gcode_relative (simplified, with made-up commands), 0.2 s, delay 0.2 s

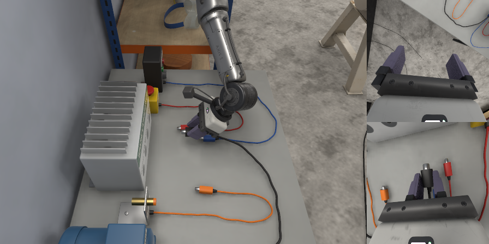R 148 -473 949, 1 -61 -79, -100 -1 0, 24. L 479 -55 1310, 11 -31 -95, -95 -32 -1, 94. Camera 623 -511 1569, -63 1 -78, 0 100 1

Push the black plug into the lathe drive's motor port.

T1 G91 G1 X-14.6 Y-22.7 Z-1.9 A0.0 B0.0 C-0.1 S0.3
